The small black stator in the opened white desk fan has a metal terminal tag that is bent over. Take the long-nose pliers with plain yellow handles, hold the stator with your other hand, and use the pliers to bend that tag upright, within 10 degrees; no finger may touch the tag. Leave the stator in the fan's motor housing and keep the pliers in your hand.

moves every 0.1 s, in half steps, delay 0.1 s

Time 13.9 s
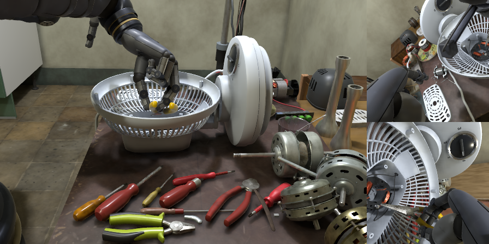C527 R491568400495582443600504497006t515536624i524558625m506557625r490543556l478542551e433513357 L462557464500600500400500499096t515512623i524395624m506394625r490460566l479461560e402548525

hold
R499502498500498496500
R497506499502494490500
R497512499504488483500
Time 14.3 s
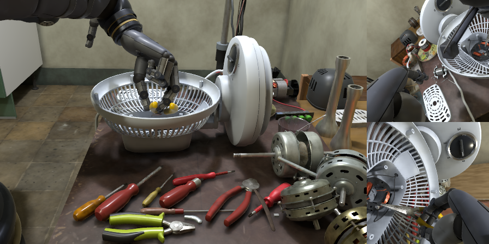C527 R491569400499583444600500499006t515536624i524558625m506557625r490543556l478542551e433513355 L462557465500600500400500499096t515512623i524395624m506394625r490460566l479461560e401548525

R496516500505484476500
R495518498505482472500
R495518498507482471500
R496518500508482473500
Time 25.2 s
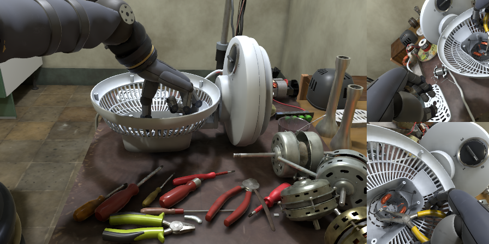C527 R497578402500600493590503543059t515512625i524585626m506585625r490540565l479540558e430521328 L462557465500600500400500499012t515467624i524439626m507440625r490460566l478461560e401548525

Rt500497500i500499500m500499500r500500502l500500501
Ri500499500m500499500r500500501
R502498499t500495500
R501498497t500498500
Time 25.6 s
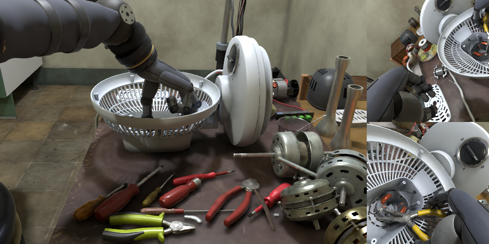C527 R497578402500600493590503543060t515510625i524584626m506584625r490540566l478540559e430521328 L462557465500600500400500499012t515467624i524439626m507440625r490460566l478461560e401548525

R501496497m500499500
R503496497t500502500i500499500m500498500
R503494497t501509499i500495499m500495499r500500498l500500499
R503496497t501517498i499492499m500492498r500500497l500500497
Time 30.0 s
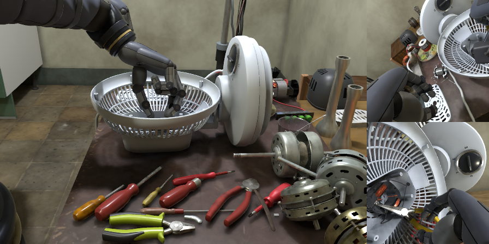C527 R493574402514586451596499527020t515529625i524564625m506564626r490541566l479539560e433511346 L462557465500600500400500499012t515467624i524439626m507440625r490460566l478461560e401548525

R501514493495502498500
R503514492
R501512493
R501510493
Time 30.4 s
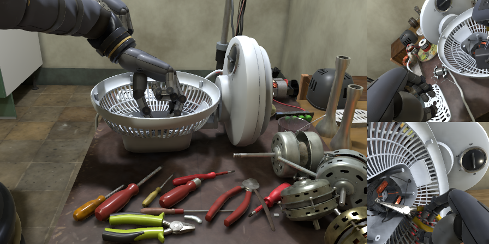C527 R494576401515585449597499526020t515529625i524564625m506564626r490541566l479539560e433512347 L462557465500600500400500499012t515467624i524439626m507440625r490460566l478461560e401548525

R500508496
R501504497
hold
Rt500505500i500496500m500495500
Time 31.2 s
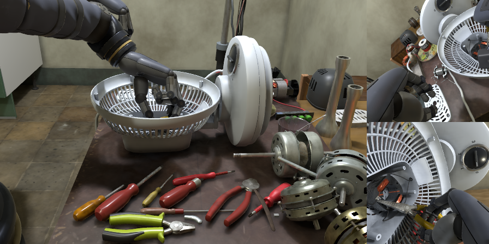C527 R494577400515585449597499526009t515534625i524558626m506558626r490541566l479539560e433513346 L462557465500600500400500499012t515467624i524439626m507440625r490460566l478461560e401548525

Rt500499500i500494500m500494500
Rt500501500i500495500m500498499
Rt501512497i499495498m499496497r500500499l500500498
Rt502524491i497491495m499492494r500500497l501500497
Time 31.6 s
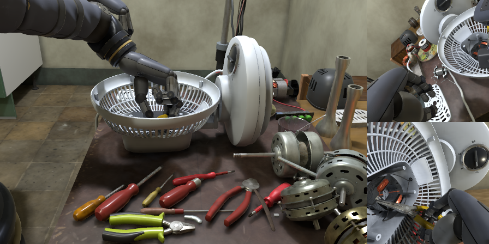C527 R494577400515585449597499526003t515535625i524553626m506553625r490541566l479539560e433513346 L462557465500600500400500499012t515467624i524439626m507440625r490460566l478461560e401548525

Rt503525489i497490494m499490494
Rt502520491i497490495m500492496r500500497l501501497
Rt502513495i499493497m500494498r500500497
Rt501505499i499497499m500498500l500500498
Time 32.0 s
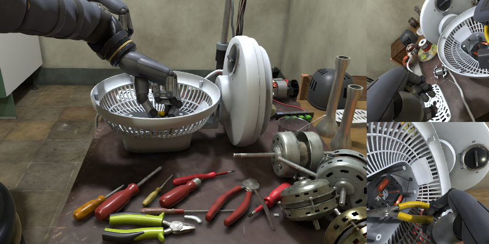C527 R494577400515585449597499526000t516545622i523552624m507550623r490540562l479540556e433513346 L462557465500600500400500499012t515467624i524439626m507440625r490460566l478461560e401548525

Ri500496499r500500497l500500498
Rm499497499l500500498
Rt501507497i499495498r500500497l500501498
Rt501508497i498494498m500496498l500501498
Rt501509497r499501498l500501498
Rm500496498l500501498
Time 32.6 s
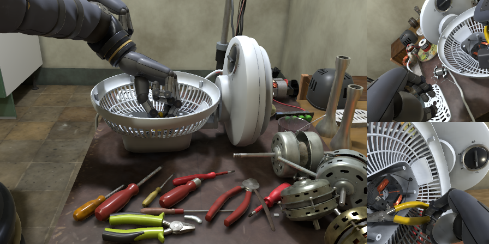C527 R494577400515585449597499526000t516544622i523552625m506550624r490541558l479541552e433513346 L462557465500600500400500499012t515467624i524439626m507440625r490460566l478461560e401548525

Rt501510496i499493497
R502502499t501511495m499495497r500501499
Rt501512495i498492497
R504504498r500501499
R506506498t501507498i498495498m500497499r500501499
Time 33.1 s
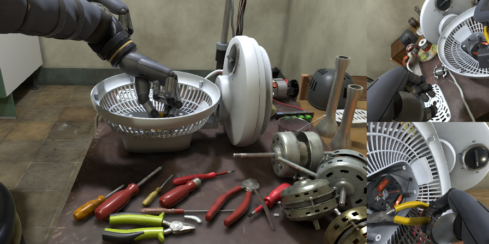C527 R494578400515585449597499526000t516545622i524551625m506549623r490542556l478541551e433513346 L462557464500600500400500499012t515467624i524439626m507440625r490460566l478461560e401548525

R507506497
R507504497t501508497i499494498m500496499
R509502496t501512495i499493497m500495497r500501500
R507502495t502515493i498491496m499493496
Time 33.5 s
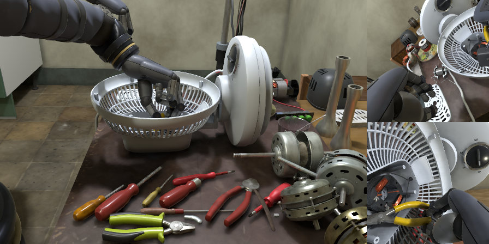C527 R496579399515585449597499526000t515544623i523551625m506549624r490542556l478541551e433514346 L462557464500600500400500499012t515467624i524439626m507440625r490460566l478461560e401548525

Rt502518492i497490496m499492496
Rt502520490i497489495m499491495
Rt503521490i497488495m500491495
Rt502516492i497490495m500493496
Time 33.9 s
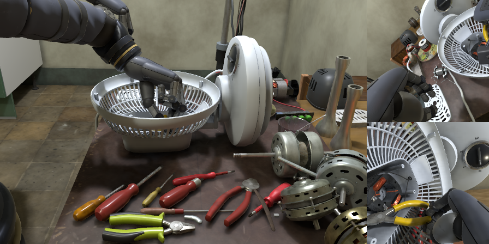C527 R496579399515585449597499526000t515546622i524551625m505548623r490543556l478542551e433514346 L462557465500600500400500499012t515467624i524439626m507440625r490460566l478461560e401548525

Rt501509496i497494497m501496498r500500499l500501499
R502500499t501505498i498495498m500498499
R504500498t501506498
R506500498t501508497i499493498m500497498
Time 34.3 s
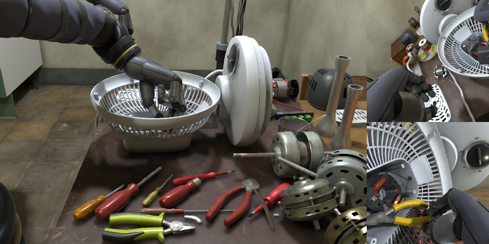C527 R497579398515585449597499526000t516545622i523552625m505548623r490543555l478542550e433514346 L462557465500600500400500499012t515467624i524439626m507440625r490460566l478461560e401548525

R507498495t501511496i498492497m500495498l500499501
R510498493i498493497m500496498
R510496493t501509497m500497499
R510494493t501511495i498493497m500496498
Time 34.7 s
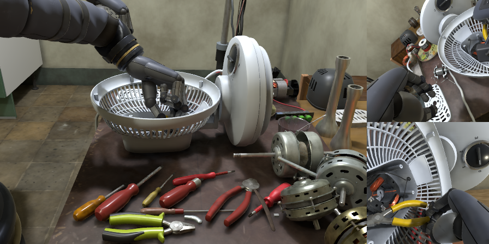C527 R498578398515585449597499526000t516545623i524551625m506547623r490543555l478542551e433514346 L462557465500600500400500499012t515467624i524439626m507440625r490460566l478461560e401548525

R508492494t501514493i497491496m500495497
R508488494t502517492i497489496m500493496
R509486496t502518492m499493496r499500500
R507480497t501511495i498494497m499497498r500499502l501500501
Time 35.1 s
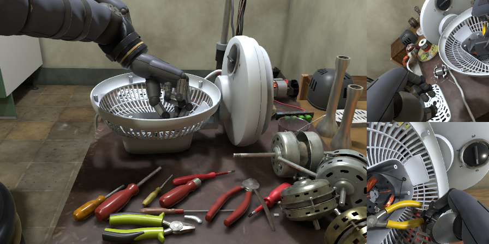C527 R500576397515585449597499526000t517545622i524551625m507548623r490543555l478541551e433513345 L462557464500600500400500499012t515467624i524439626m507440625r490460566l478461560e401548525

R504476498t499497500i500505500m500506500r500498506l501498503
R500470500t499485502i499511500m501516502r500498509l501498507
R497468503t499483503m500514502r500499505l500499505
R495472504t499486502i499509500m500511502l500500503
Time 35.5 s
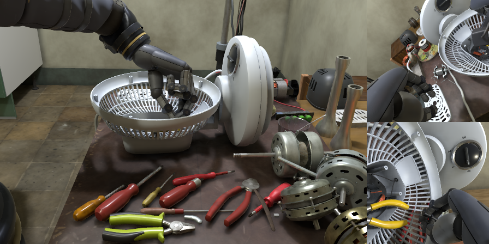C527 R501571396515585449597499526003t516539623i524558625m507557624r490541562l478539556e432510345 L462557464500600500400500499012t515467624i524439626m507440625r490460566l478461560e401548525

R494482502i500505500r500500502l500500502
R497492499t500498500r500499503
Rm500501500r500500502
Rr500500502l501500501
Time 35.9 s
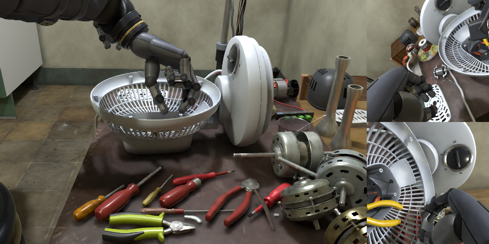C527 R500568397515585449597499526020t515529624i524564625m506564625r490540565l478539558e432509345 L462557465500600500400500499012t515467624i524439626m507440625r490460566l478461560e401548525

Rr500500501
R498498501
R497496503504496498500
R497492508508492499500
R494488511513486499500
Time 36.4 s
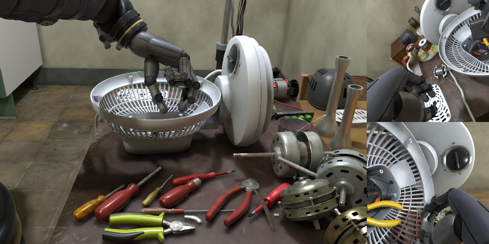C527 R500567398517586452596497529020t515529624i524564625m506564625r490540566l479539559e432508343 L462557465500600500400500499012t515467624i524439626m507440625r490460566l478461560e401548525

R489482515516482497500
R488480518520478496500
R489480520523476497500
R489480520523476497500
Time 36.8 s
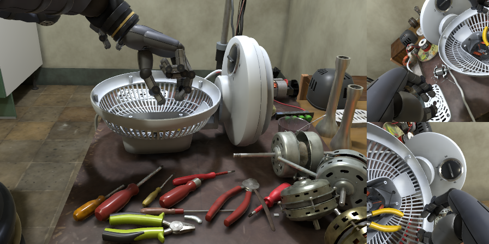C527 R498563402525591467590490542020t515529624i524564625m506564625r490540566l479539559e430508335 L462557465500600500400500499012t515467624i524439626m507440625r490460566l478461560e401548525

R489480520523476497500
R489478520522476495500
R488480518522476495500
R489480520523476497500
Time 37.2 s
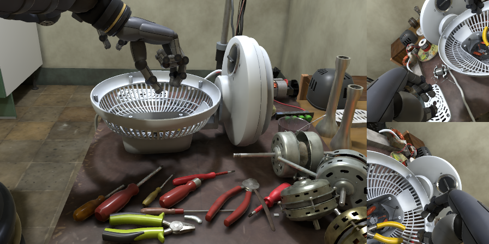C527 R495558408533594490580478557020t515529624i524564625m506564625r490540566l479539559e428509326 L462557465500600500400500499012t515467624i524439626m507440625r490460566l478461560e401548525

R491480519523476497500
R490480517523476497500
R490482517520478496500
R493484514516484497500
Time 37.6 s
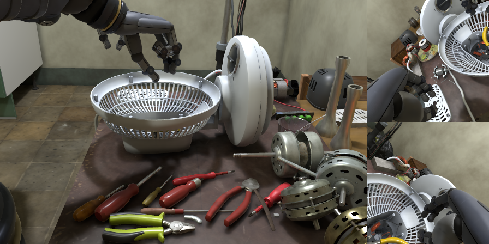C527 R494555412535593508570468564020t515529624i524564625m506564625r490540566l479539559e426512319 L462557464500600500400500499012t515467624i524439626m507440625r490460566l478461560e401548525

R496490510511488500500
R497496503506494499500
hold
hold
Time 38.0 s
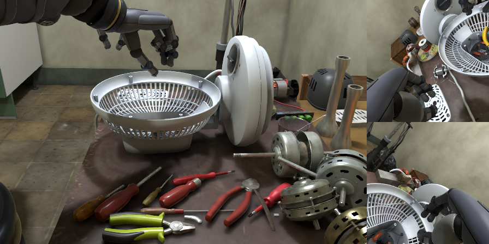C527 R493553413535592515566464566020t515529624i524564625m506564625r490540566l479539559e425513317 L462557464500600500400500499012t515467624i524439626m507440625r490460566l478461560e401548525

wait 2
R497500503503500503500
R493500509508502508500
R487500514514502513500e500500500
R480498519522504521500e500498500
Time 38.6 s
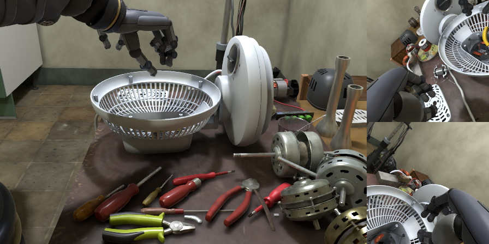C527 R492553415532593518568464564020t515529624i524564625m506564625r490540566l479539559e426514318 L462557465500600500400500499012t515467624i524439626m507440625r490460566l478461560e401548525

R477496523529506527500e500498500
R473494529534508533500
R468490533539510540500e500502500
R464482537544512547500e502498504
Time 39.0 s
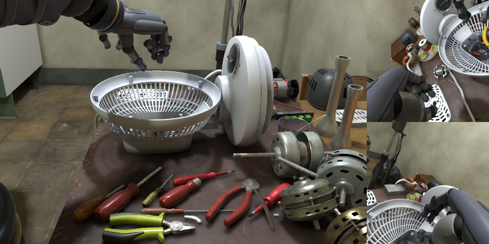C527 R486552421513592538578467553020t515529624i524564625m506564625r490540566l479539559e425514317 L462557464500600500400500499012t515467624i524439626m507440625r490460566l478461560e401548525

R463474540549516553500e501498502
R463466542552518560500e501500502
R467460540557518567500e500502500
R473448538560520574500e500502500
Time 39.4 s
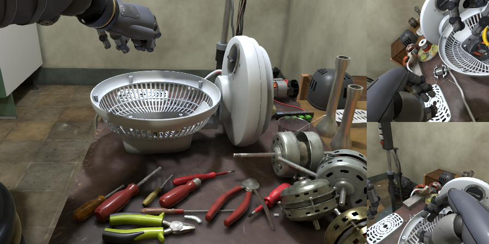C527 R477546431485571569593487533020t515529624i524564625m506564625r490540566l479539559e426514318 L462557465500600500400500499012t515467624i524439626m507440625r490460566l478461560e401548525

R479440533562524580500e500500500
R488434527565524585500e499500498
R498432520564526590500e499502498
R511430511567526595500e499504498
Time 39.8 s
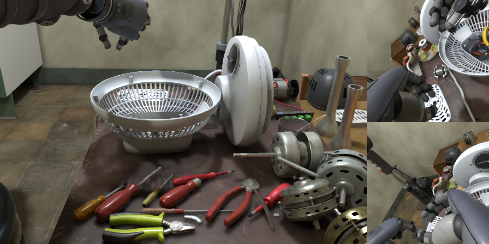C527 R473528439474509596590539521020t515529624i524564625m506564625r490540566l479539559e425514317 L462557465500600500400500499012t515467624i524439626m507440625r490460566l478461560e401548525

R521432504569526601500
R536440493568526604500
R545450483567526606500
R553462475569526610500
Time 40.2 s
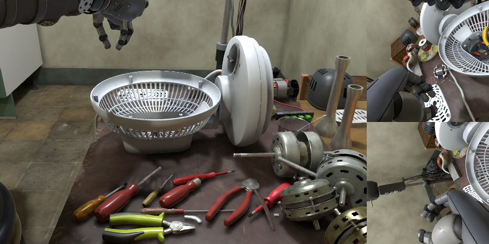C527 R480515439502457590554576535020t515529624i524564625m506564625r490540566l479539559e426515318 L462557465500600500400500499012t515467624i524439626m507440625r490460566l478461560e402548525

R555476470570526609500
R557494465570526609500
R557510460569526610500
R553524460568528608500
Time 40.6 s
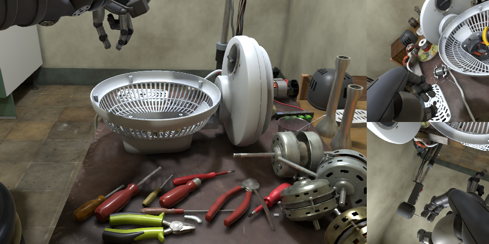C527 R494510430561444556500571570020t515529624i524564625m506564625r490540566l479539559e426515317 L462557465500600500400500499012t515467624i524439626m507440625r490460566l478461560e402548525

R544536461568528604500
R533548464567528600500
R524556466563528597500e499500498
R514560472559530592500e500496500
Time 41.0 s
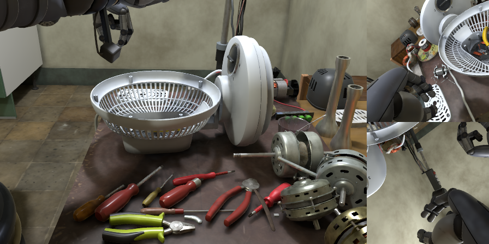C527 R504520421597489521482519596020t515529624i524564625m506564625r490540566l479539559e426516317 L462557464500600500400500499012t515467624i524439626m507440625r490460566l478461560e402548525

R505560476557530587500e500498500
R497560482553530584500
R488556483548530577500
R482552488543530571500e500502500
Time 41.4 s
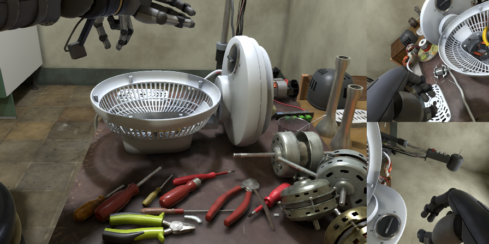C527 R505535415589545506507473596020t515529624i524564625m506564625r490540566l479539559e426516317 L462557464500600500400500499012t515467624i524439626m507440625r490460566l478461560e401548525

R479550492538528564500e501498502
R478542494534526559500e501498502
R477536497529524553500e500500500
R477530497523522544500e501500502
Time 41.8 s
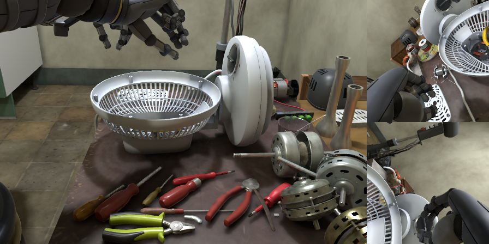C527 R499547414561579508542459581020t515529624i524564625m506564625r490540566l479539559e426516317 L462557464500600500400500499012t515467624i524439626m507440625r490460566l478461560e401548525

R478524499520518537500e500498500
R482518499515516530500e500500500
R487514499510512524500e502498504
R489510500507508517500e501500502
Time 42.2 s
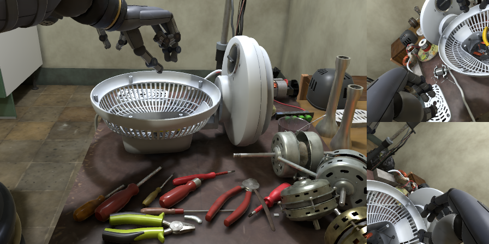C527 R494552413540591513562463569020t515529624i524564625m506564625r490540566l479539559e426516317 L462557464500600500400500499012t515467624i524439626m507440625r490460566l478461560e401548525

Re500500500
R497502499501502502500
R500500500
hold
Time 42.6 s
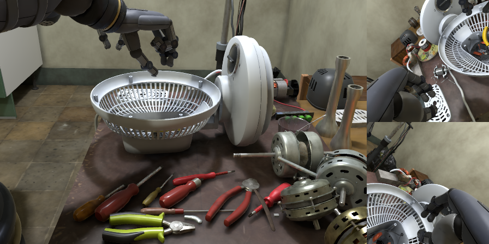C527 R493554413535592514566464566020t515529624i524564625m506564625r490540566l479539559e426517317 L462557465500600500400500499012t515467624i524439626m507440625r490460566l478461560e401548525

hold
R498504501496500502500
R496510500490502502500
R495518498482502503500
R492526497474504505500
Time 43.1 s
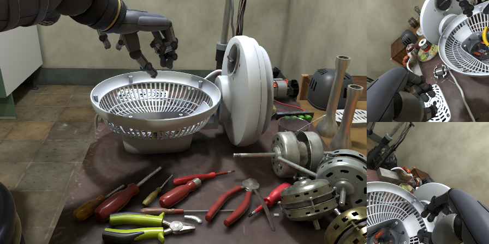C527 R492555413534593510567468567020t515529624i524564625m506564625r490540566l479539559e427515319 L462557464500600500400500499012t515467624i524439626m507440625r490460566l478461560e401548525

R490530496470506506500
R488532498469506504500
R490532498469504504500e511478541
R490532498468504507500
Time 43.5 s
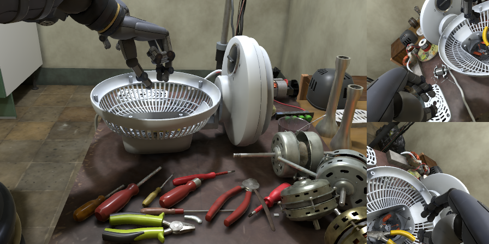C527 R490562412531594488570486570020t515529624i524564625m506564625r490540566l479539559e429512327 L462557465500600500400500499012t515467624i524439626m507440625r490460566l478461560e401548525

R490532498468506507500
R490532496470506506500
R495534493476504504500
R499534492482504503500
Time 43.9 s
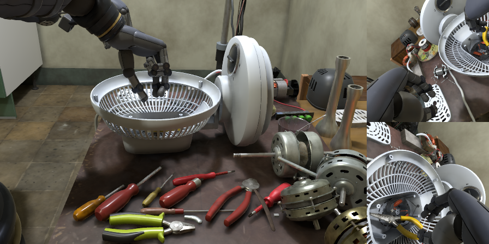C527 R488568410525591466573505568020t515529624i524564625m506564625r490540566l479539559e431510336 L462557465500600500400500499012t515467624i524439626m507440625r490460566l478461560e401548525

R502536488490502502500
R505532487
R506526489
R505518491
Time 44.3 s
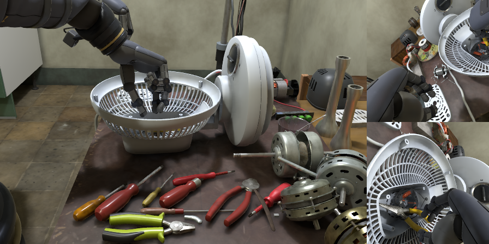C527 R489576407524589461574510567020t515529624i524564625m506564625r490540566l479539559e432513336 L462557464500600500400500499012t515467624i524439626m507440625r490460566l478461560e401548525

hold
hold
hold
hold
R503500497504498500500
